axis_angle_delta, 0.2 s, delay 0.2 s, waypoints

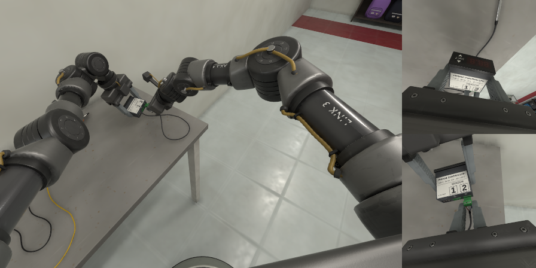R 726 85 878, 49 51 -71, 84 -49 23, 15. L 739 152 878, 5 -36 -93, 84 -49 23, 71. Camera 127 -13 1379, 64 -11 -76, -17 -98 0

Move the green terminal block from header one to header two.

right position: 0.4 0.7 0.1; rotation: 0.60 -0.59 0.54 0.9; gripper: 0.0
left position: 0.0 0.0 0.0; gripper: 5.5
